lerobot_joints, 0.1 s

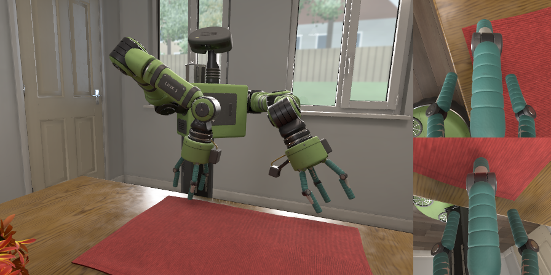R joints -55 144 39 105 114 -69 33, 437 -242 784, -14 -14 -98, 28 -95 10, 72. L joints 91 -13 -100 30 -113 76 -74, 691 9 813, 48 26 -84, 78 -57 27, 72. Torso joints 562. Camera 1087 -477 1042, -90 40 -16, 40 92 2
{"right_j1.pos": -55.2, "right_j2.pos": 143.9, "right_j3.pos": 39.0, "right_j4.pos": 105.2, "right_j5.pos": 113.9, "right_j6.pos": -69.4, "right_j7.pos": 33.3, "right_grip.pos": 71, "left_j1.pos": 91.1, "left_j2.pos": -13.0, "left_j3.pos": -100.1, "left_j4.pos": 30.3, "left_j5.pos": -112.8, "left_j6.pos": 76.1, "left_j7.pos": -73.8, "left_grip.pos": 71, "t1.pos": 562.5}

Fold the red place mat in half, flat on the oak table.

{"right_j1.pos": -52.8, "right_j2.pos": 143.6, "right_j3.pos": 39.6, "right_j4.pos": 105.1, "right_j5.pos": 115.8, "right_j6.pos": -71.8, "right_j7.pos": 32.4, "right_grip.pos": 71, "left_j1.pos": 91.5, "left_j2.pos": -13.0, "left_j3.pos": -100.6, "left_j4.pos": 30.2, "left_j5.pos": -112.0, "left_j6.pos": 76.2, "left_j7.pos": -73.9, "left_grip.pos": 71, "t1.pos": 542.7}
